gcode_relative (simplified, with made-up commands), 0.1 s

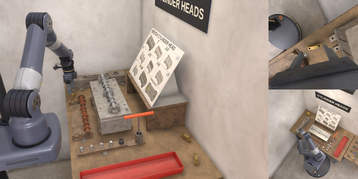R 244 464 41, 0 0 -100, 24 97 0, 73. Base. Camera 284 -941 793, 22 84 -49, 97 -26 -1

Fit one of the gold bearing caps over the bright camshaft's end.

G91 G1 X-0.1 Y0.0 Z-0.9
